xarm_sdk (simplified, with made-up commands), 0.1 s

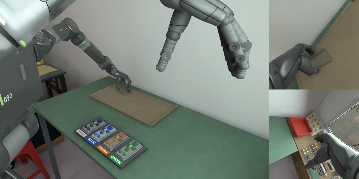R 580 -179 536, 0 -1 -100, 100 0 0, 96, tips 15 -12 123, 21 106 124, 4 106 125, -13 107 122, -28 104 102. L 252 732 32, 1 1 -100, -84 -54 -1, 52, tips 15 -14 124, 24 -81 126, 7 -81 125, -9 -40 60, -21 -40 54. Base. Camera 529 -522 661, -14 88 -45, 99 14 -3
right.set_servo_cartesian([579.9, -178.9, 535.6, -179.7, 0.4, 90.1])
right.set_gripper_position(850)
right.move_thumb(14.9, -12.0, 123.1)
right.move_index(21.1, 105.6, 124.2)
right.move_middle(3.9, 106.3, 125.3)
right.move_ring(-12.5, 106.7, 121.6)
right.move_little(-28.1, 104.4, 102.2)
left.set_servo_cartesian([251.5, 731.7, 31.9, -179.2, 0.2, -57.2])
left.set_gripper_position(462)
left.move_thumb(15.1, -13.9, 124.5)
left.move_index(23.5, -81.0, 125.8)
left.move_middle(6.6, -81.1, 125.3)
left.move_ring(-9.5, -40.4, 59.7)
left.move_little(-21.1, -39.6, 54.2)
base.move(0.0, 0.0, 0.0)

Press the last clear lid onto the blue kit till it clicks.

right.set_servo_cartesian([580.0, -178.8, 535.6, -179.7, 0.4, 90.1])
left.set_servo_cartesian([251.6, 731.6, 35.3, -179.2, 0.2, -57.2])
left.set_gripper_position(331)
left.move_thumb(16.1, -26.7, 123.2)
left.move_index(22.9, -74.4, 125.4)
left.move_middle(6.5, -74.4, 124.2)
left.move_ring(-9.5, -41.0, 58.0)
left.move_little(-21.1, -40.5, 52.9)
base.move(-0.2, 0.0, 0.0)
